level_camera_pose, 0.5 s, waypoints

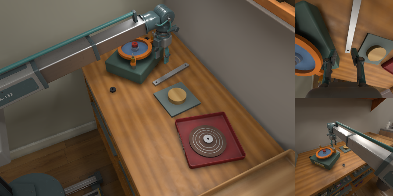R 62 795 964, 0 100 0, 74 0 -67, 44. Base. Camera 916, -1 75 66, 100 1 0
R515699491500600500574500433044 B500500500

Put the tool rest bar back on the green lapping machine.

R529718493500600500563500422044
